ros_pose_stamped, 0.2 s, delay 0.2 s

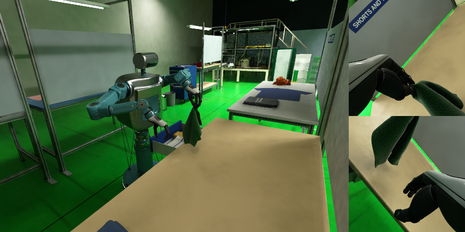R 526 -300 932, 0 0 -100, 97 26 0, 44, tips 15 17 124, 21 76 125, 4 76 125. L 651 -105 1093, 24 -4 -97, -96 17 -24, 0, tips 15 -35 124, 21 -48 125, 4 -45 124. Base. Camera 1232 -1056 1435, -59 74 -34, 79 61 -3
right_pose: {position: {x: 0.5263, y: -0.2998, z: 0.9325}, orientation: {x: 0.609, y: 0.793, z: -0.001, w: 0.001}}
right_gripper: {position: 0.0444}
right_thumb: {thumb_x: 0.0153, thumb_y: 0.0171, thumb_z: 0.1241}
right_index: {index_x: 0.0211, index_y: 0.0764, index_z: 0.1251}
right_middle: {middle_x: 0.0041, middle_y: 0.0764, middle_z: 0.1249}
left_pose: {position: {x: 0.6509, y: -0.1048, z: 1.0934}, orientation: {x: -0.638, y: 0.760, z: -0.094, w: 0.078}}
left_gripper: {position: 0.0000}
left_thumb: {thumb_x: 0.0149, thumb_y: -0.0347, thumb_z: 0.1241}
left_index: {index_x: 0.0213, index_y: -0.0478, index_z: 0.1248}
left_middle: {middle_x: 0.0044, middle_y: -0.0454, middle_z: 0.1244}
base: {forward: 0.0000, left: 0.0000, turn_left: 0.000}

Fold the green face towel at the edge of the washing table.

right_pose: {position: {x: 0.5274, y: -0.2980, z: 0.9334}, orientation: {x: 0.609, y: 0.793, z: -0.001, w: 0.001}}
right_thumb: {thumb_x: 0.0150, thumb_y: 0.0164, thumb_z: 0.1243}
right_index: {index_x: 0.0210, index_y: 0.0771, index_z: 0.1250}
right_middle: {middle_x: 0.0035, middle_y: 0.0773, middle_z: 0.1253}
left_pose: {position: {x: 0.6516, y: -0.0975, z: 1.0809}, orientation: {x: -0.642, y: 0.758, z: -0.088, w: 0.077}}
left_thumb: {thumb_x: 0.0204, thumb_y: -0.0724, thumb_z: 0.1048}
left_index: {index_x: 0.0171, index_y: -0.0223, index_z: 0.1097}
left_middle: {middle_x: 0.0054, middle_y: -0.0343, middle_z: 0.1171}
base: {forward: -0.0001, left: 0.0001, turn_left: 0.000}
